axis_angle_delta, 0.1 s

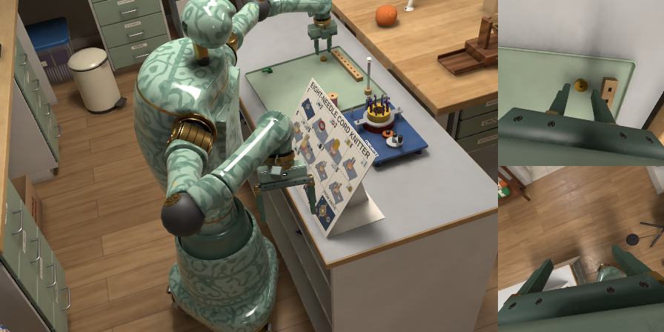R 344 -399 283, 10 -41 -91, -96 -26 1, 110. L 387 710 51, 0 1 -100, 95 33 0, 40. Base. Camera 482 -1248 1241, -18 71 -68, 98 13 -12

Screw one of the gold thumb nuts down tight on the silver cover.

right position: 0.0 0.0 0.0
left position: 0.1 -0.1 -1.0; rotation: 0.31 -0.11 -0.95 0.1
base: 0.0 0.0 0.0
